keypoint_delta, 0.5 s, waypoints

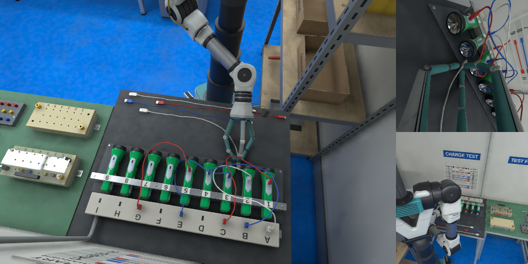R 144 779 254, -6 53 -85, -88 -42 -21, 12, tips 0 -14 199, 10 6 198, -10 6 198. Base. Camera 1594, 0 91 42, 100 0 0

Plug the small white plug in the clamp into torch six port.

R499503500498497499507502501t500505501i498499501m502499501 B500500500
